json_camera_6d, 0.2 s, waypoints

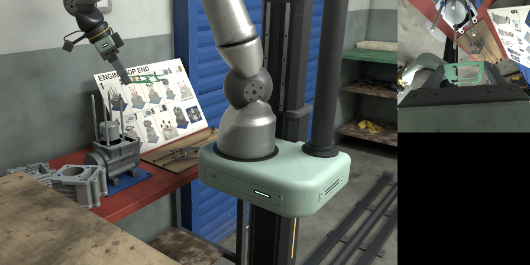R -206 -157 1091, 45 79 42, -26 -34 91, 86. Base. Camera 1273, -1 -94 -35
{"arm": {"position": [-0.206, -0.157, 1.091], "rotation": [-0.856, 0.514, -0.054, -0.259, -0.335, 0.906], "gripper": 0.086}, "base": [0.000, 0.000, 0.000]}

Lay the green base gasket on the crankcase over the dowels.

{"arm": {"position": [-0.223, -0.149, 1.080], "rotation": [-0.806, 0.562, -0.184, -0.415, -0.315, 0.854], "gripper": 0.084}, "base": [0.000, 0.000, 0.000]}
